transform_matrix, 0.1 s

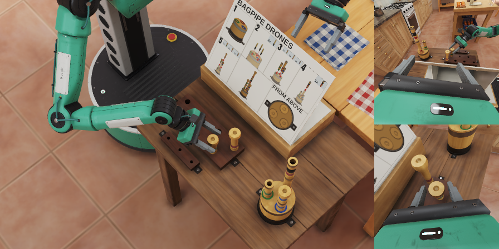R 632 -196 101, 66 38 -64, 50 -87 -1, 56. L 692 154 380, 18 -89 -42, -96 -8 -25, 110. Camera 1273 -771 1952, -36 27 -89, 68 74 -5
right matrix: 0.560 0.499 0.662 0.632 0.317 -0.867 0.385 -0.196 0.766 -0.005 -0.643 0.101; gripper: 0.056
left matrix: -0.192 -0.964 0.184 0.692 -0.449 -0.080 -0.890 0.154 0.873 -0.253 -0.417 0.380; gripper: 0.110

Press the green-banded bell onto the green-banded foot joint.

right matrix: 0.561 0.499 0.660 0.632 0.320 -0.867 0.383 -0.196 0.763 -0.003 -0.646 0.101
left matrix: -0.193 -0.964 0.184 0.692 -0.448 -0.080 -0.890 0.154 0.873 -0.254 -0.417 0.380
